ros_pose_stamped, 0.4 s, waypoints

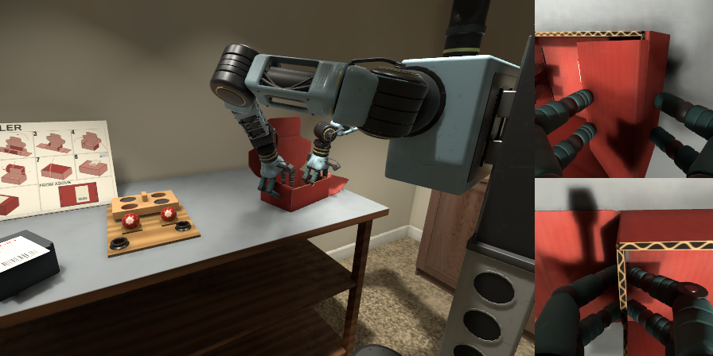R 501 -141 25, 15 1 -99, -4 100 0, 0, tips 19 -6 130, 19 8 126, -19 8 126, -19 -6 126. L 494 47 56, 1 -44 -90, -4 90 -44, 52, tips 19 34 119, 19 -35 124, -19 -35 125, -19 33 118. Base. Camera -147 684 385, 71 -64 -30, -66 -75 2
right_pose: {position: {x: 0.5013, y: -0.1411, z: 0.0246}, orientation: {x: -0.021, y: 0.997, z: 0.001, w: 0.073}}
right_gripper: {position: 0.0000}
right_thumb: {thumb_x: 0.0191, thumb_y: -0.0062, thumb_z: 0.1301}
right_index: {index_x: 0.0186, index_y: 0.0077, index_z: 0.1265}
right_middle: {middle_x: -0.0186, middle_y: 0.0078, middle_z: 0.1263}
right_ring: {ring_x: -0.0186, ring_y: -0.0059, ring_z: 0.1257}
left_pose: {position: {x: 0.4937, y: 0.0470, z: 0.0557}, orientation: {x: -0.022, y: 0.974, z: -0.224, w: 0.002}}
left_gripper: {position: 0.0523}
left_thumb: {thumb_x: 0.0186, thumb_y: 0.0338, thumb_z: 0.1189}
left_index: {index_x: 0.0186, index_y: -0.0347, index_z: 0.1245}
left_middle: {middle_x: -0.0186, middle_y: -0.0351, middle_z: 0.1251}
left_ring: {ring_x: -0.0186, ring_y: 0.0327, ring_z: 0.1185}
base: {forward: 0.0000, left: 0.0000, turn_left: 0.000}

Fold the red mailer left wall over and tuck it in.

right_pose: {position: {x: 0.5006, y: -0.1414, z: 0.0195}, orientation: {x: -0.021, y: 0.997, z: 0.003, w: 0.068}}
right_thumb: {thumb_x: 0.0195, thumb_y: 0.0037, thumb_z: 0.1255}
right_index: {index_x: 0.0186, index_y: -0.0018, index_z: 0.1223}
right_middle: {middle_x: -0.0186, middle_y: -0.0030, middle_z: 0.1214}
right_ring: {ring_x: -0.0186, ring_y: 0.0048, ring_z: 0.1206}
left_pose: {position: {x: 0.4950, y: 0.0471, z: 0.0366}, orientation: {x: -0.022, y: 0.998, z: -0.052, w: 0.000}}
left_gripper: {position: 0.0464}
left_thumb: {thumb_x: 0.0186, thumb_y: 0.0307, thumb_z: 0.1164}
left_index: {index_x: 0.0186, index_y: -0.0316, index_z: 0.1214}
left_middle: {middle_x: -0.0186, middle_y: -0.0327, middle_z: 0.1220}
left_ring: {ring_x: -0.0186, ring_y: 0.0279, ring_z: 0.1163}
base: {forward: 0.0001, left: -0.0005, turn_left: 0.000}
